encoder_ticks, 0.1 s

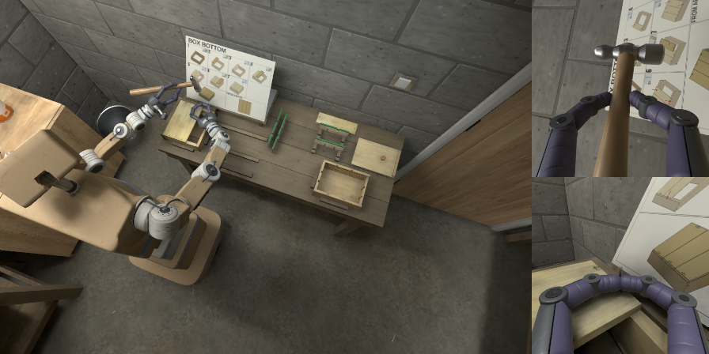R joints 52 6 -58 25 -12 42 126, 624 -45 83, 59 81 -2, 81 -59 0, 0, tips 0 -6 130, 0 6 130. L joints 24 -5 -27 84 -3 -4 12, 593 -5 248, 83 -51 22, 14 -19 -97, 15, tips 0 17 145, 0 -15 146. Torso joints 512. Base. Camera -14 -662 1385, 29 12 -95, 35 -94 -1
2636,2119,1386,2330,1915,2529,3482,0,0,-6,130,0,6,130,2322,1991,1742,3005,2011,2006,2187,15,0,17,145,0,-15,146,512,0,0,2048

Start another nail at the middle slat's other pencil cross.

2638,2115,1383,2320,1917,2533,3483,0,0,-4,128,0,0,127,2323,1990,1742,3002,2012,2010,2188,1,0,-10,131,0,21,123,512,0,0,2048
